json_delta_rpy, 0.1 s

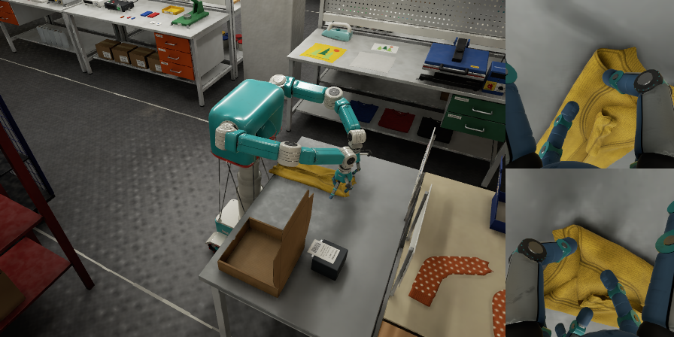R 567 -58 851, -1 5 -100, -97 23 2, 38, tips 0 -26 124, 92 0 112, 0 26 123, -94 0 111. L 559 90 848, -1 -5 -100, 97 -23 0, 38, tips 0 26 123, 96 0 109, 0 -26 123, -96 0 109. Base. Camera 843 -1386 2131, -38 65 -66, 87 49 -3

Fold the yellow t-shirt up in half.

{"right": {"position": {"x": 0.8, "y": 1.2, "z": -3.7}}, "left": {"position": {"x": 0.9, "y": -2.1, "z": -2.7}}}
